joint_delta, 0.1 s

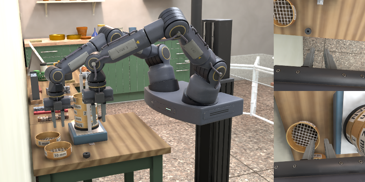R joints -20 74 -31 49 11 64 106, 648 -110 83, 0 0 -100, -98 21 0, 24. L joints 3 50 21 77 -40 65 -70, 562 138 163, 0 0 -100, -98 21 0, 24. Torso joints 529. Base. Camera 1042 1254 589, -49 -84 -25, -86 51 -2

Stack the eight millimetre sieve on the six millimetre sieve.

R508521503492502486501500 B500500500
